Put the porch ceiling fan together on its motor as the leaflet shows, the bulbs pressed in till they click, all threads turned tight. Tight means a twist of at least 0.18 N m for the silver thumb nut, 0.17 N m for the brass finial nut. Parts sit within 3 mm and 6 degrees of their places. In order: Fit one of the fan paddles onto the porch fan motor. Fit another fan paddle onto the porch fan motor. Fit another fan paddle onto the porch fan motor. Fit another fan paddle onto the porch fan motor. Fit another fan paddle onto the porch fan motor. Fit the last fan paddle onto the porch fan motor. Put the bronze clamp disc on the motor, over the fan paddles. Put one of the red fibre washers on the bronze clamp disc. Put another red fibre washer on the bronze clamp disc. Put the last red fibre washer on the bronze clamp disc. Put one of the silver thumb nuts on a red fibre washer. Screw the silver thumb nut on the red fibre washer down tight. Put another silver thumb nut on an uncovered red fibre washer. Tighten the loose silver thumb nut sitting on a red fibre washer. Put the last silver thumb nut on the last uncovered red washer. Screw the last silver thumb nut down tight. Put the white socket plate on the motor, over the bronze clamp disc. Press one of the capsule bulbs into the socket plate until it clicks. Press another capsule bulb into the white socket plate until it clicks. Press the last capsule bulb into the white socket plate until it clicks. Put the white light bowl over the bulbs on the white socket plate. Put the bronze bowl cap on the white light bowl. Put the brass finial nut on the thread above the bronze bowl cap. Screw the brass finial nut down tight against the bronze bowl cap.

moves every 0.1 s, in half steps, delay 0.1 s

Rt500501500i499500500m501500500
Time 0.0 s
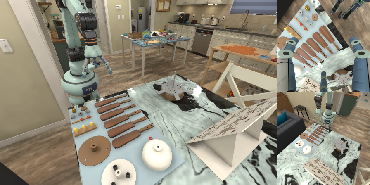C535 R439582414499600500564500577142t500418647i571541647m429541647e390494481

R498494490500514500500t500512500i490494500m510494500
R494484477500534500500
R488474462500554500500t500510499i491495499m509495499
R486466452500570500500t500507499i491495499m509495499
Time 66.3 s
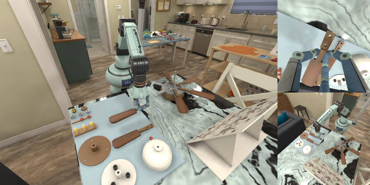C535 R502620381501600499537499407008t500480646i509506643m499506644e483531460

R552470598502540501500
R553480604502540501500
R553484604502540500500
R553484604502542500500
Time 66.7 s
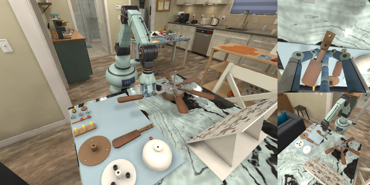C535 R513614403500600499508499400008t500480646i509506643m499506644e486516475

R554486606502542500500
R556488605502540500500
R555486604502540500500
R553486604502542500500
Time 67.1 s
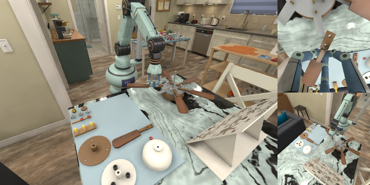C535 R525611426500600499477499403008t500480646i509505643m499506644e488505490

R553488604502542500500
R552494600504540499500m525477472
R544516584503532497500
R535540563501524498500
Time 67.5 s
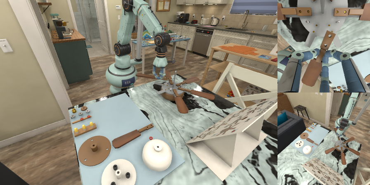C535 R536609448500600499449499414008t500480646i509505643m499506644e488500502

R520550536502516500500
R507546511
R500530500
hold
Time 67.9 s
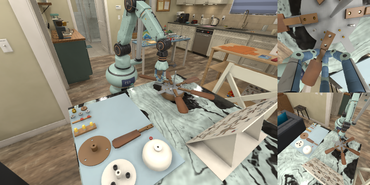C535 R540619455500600500441500419008t500480646i509505643m499506644e492501502

R500500500
hold
R500500500
R501506504
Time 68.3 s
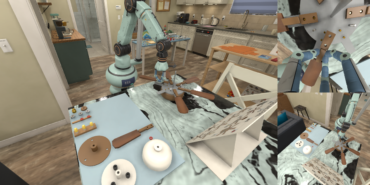C535 R540620455500600500441500419008t500480646i509505643m499506644e493501501

R504514509
R506520515
R506522515
R502518510
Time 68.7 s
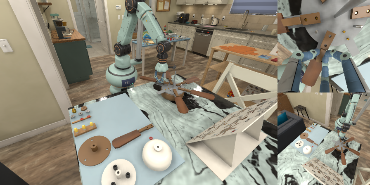C535 R541623457500600500441500419008t500480646i509505642m499506644e494502501

R500514502
R500512500m525476472
R500512500
R500510500
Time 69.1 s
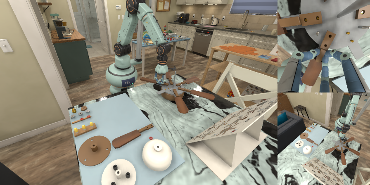C535 R541626458500600500441500419008t500480646i509505642m499506644e495503500

R500508500
hold
hold
Rt500516492i485491490m514488488
R498502500500498500500t500500499i499500500m501500500
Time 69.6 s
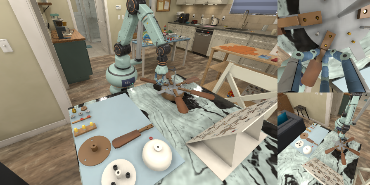C535 R541627458500600500441500419008t500480646i509505643m499506644e496503499

Rt500498500i502501500m498501500
R500500498500498500500t500496500i503502500m497502500
R500500498500496500500t500494500i506503500m488505500
R500498498t500493500i508504502m484506501
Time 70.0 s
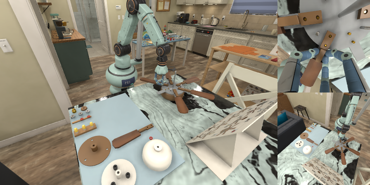C535 R541627457500600500442500418015t500476646i512507643m496508645e496503499

R501498498500496500500t500496501i508504503m484504502
R501496498500496500500t500502501i506503503
R502496500500496500500
R504498499500496500500i502501501m496500501
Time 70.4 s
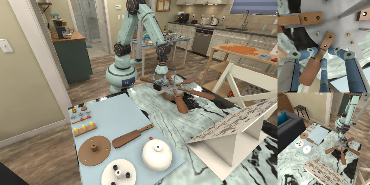C535 R541627457500600500445500417032t500473647i520511646m481512646e496503499

R504498499
R501494498500498500500
R500490498
R500486500m501500500
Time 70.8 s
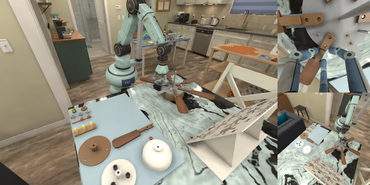C535 R541626457500600500447500415034t500475647i521512646m478512647e496503499

R500478500
R500472500
R500468500
R500466500
